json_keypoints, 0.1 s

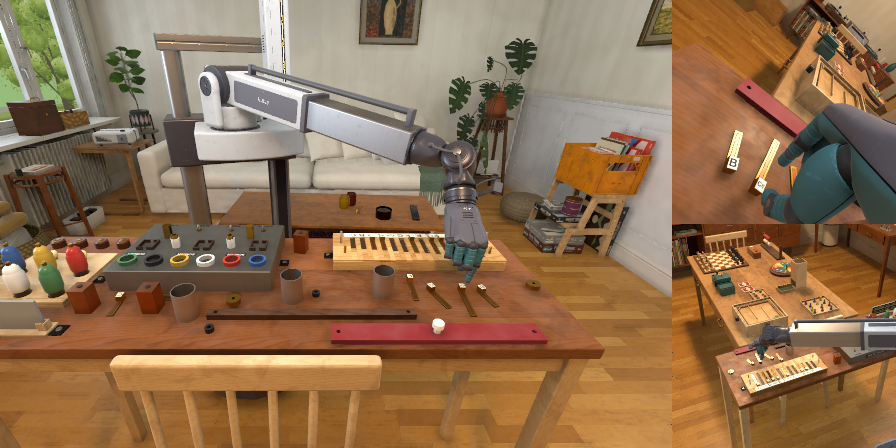R 807 377 53, 2 -2 -100, 93 -38 3, 12, tips 15 26 122, 15 69 123, 6 36 87, -8 32 78, -18 32 70. Base. Camera 1240 -68 426, -84 31 -44, 34 94 2
{"arm": {"points": [804.2, 379.4, 172.5, 792.5, 382.9, 52.1, 821.8, 371.0, 53.1], "thumb": [15.2, 25.9, 121.9], "index": [15.0, 69.2, 123.0], "middle": [6.1, 35.9, 87.0], "ring": [-8.4, 31.6, 78.3], "little": [-18.1, 32.3, 70.4]}, "base": [0.0, 0.0, 0.000]}

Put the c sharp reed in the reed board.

{"arm": {"points": [803.5, 380.2, 168.0, 791.8, 383.7, 47.6, 821.4, 371.7, 48.6], "thumb": [15.3, 25.8, 121.8], "index": [15.1, 69.8, 122.9], "middle": [6.1, 36.0, 87.2], "ring": [-8.4, 31.4, 77.8], "little": [-17.7, 31.8, 70.2]}, "base": [0.0, -0.1, 0.000]}
